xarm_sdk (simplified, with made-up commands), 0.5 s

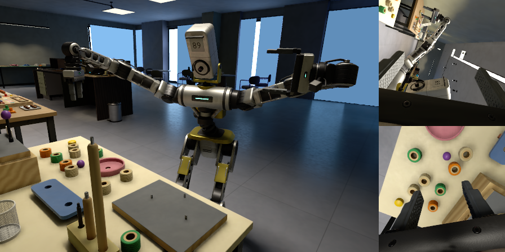R 476 -491 352, 0 0 -100, 92 39 0, 60. L 480 343 500, -1 -100 2, 14 2 99, 110. Base. Camera 1279 390 533, -89 -35 -28, -37 93 2
right.set_servo_cartesian([476.0, -491.3, 351.8, 179.9, 0.0, 113.1])
right.set_gripper_position(467)
left.set_servo_cartesian([479.9, 343.2, 499.5, 88.9, 7.8, -0.6])
left.set_gripper_position(850)
base.move(0.0, 0.0, 0.0)

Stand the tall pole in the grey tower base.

right.set_servo_cartesian([476.0, -491.2, 351.8, 179.9, 0.0, 113.1])
left.set_servo_cartesian([479.9, 343.3, 499.5, 88.9, 7.8, -0.7])
base.move(144.9, 0.0, 0.0)
